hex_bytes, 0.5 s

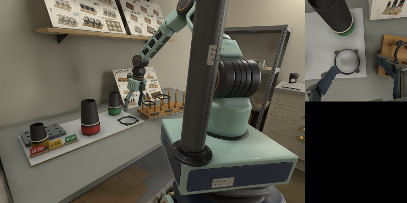R -103 358 922, -15 98 11, 55 -1 84, 119. Camera 445, 1 33 95, 100 -4 0

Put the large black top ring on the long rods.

7A16229027A183FA4A237
